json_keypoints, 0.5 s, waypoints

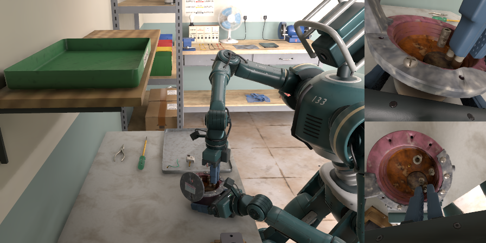R 417 30 100, 0 1 -100, -50 -87 0, 8. L 449 35 24, 70 -65 -29, -68 -74 2, 99. Base. Camera 568 956 703, -5 -92 -39, -100 5 -1
{"right": {"points": [417.1, 29.1, 219.6, 424.0, 41.9, 99.7, 410.1, 17.7, 99.5]}, "left": {"points": [365.2, 113.1, 59.0, 409.1, -8.8, 25.2, 489.5, 78.6, 23.1]}, "base": [0.0, 0.0, 0.000]}

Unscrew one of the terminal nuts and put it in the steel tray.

{"right": {"points": [416.2, 26.2, 219.7, 411.0, 39.2, 99.7, 421.4, 14.8, 99.6]}, "left": {"points": [365.3, 113.2, 59.3, 412.6, -5.0, 25.3, 486.2, 75.2, 23.5]}}
